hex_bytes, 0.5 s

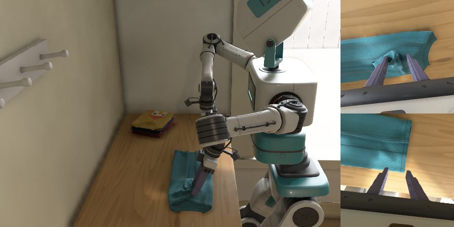R 134 807 1503, -1 100 0, 8 0 100, 52. L 65 852 1210, -37 93 3, -8 0 -100, 55. Base. Camera 887, -2 40 92, 100 4 0

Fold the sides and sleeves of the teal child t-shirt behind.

80080080080080080098C7D680D6AD80098B80391C800800800
